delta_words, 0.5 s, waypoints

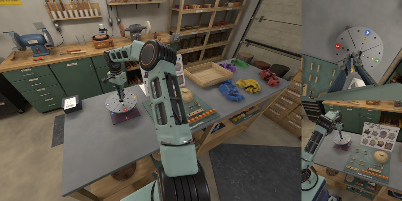R -200 541 622, 1 100 0, -88 1 48, 8. Base. Camera 716, 0 68 73, 100 0 0

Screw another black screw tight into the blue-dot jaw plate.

R left 60 up 1 away 2 ccw 21 tipleft 1 close 8 B500500500
